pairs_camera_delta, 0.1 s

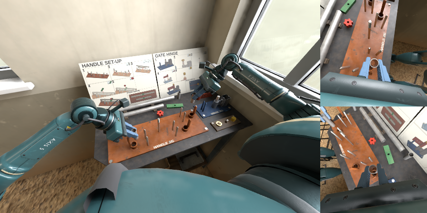R 177 -57 581, -56 60 57, -4 -71 71, 21. L -110 109 467, 50 47 73, 35 66 -66, 21. Base. Head -20 45. Camera 528, 0 -71 -70

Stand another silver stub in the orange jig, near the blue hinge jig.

R: position x=-3 y=+16 z=+1 rotation rx=+0.0 ry=-6.4 rz=-6.3 grip=-20 | L: position x=+0 y=+13 z=+13 rotation rx=+0.0 ry=+0.2 rz=+0.3 grip=-21 | base forward=+0 left=+0 turn_left=+0.0 | head pan=+0.1 tilt=+0.0
